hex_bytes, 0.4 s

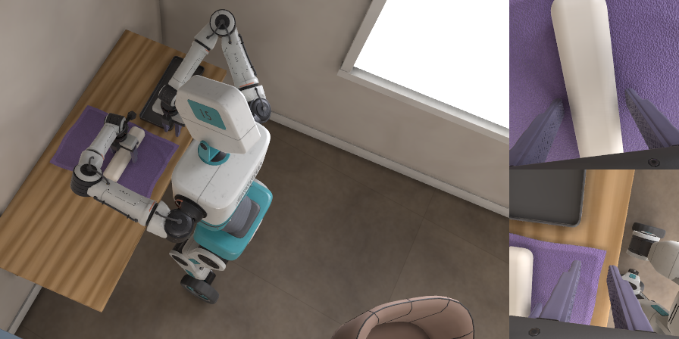R -114 1739 918, 0 100 0, 92 0 -39, 36. L -303 1834 849, 0 100 0, 92 0 -39, 84. Base. Camera 1863, 11 91 40, 99 -12 0

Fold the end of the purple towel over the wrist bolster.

800800800800800800B757E58266EB800800800583800800800
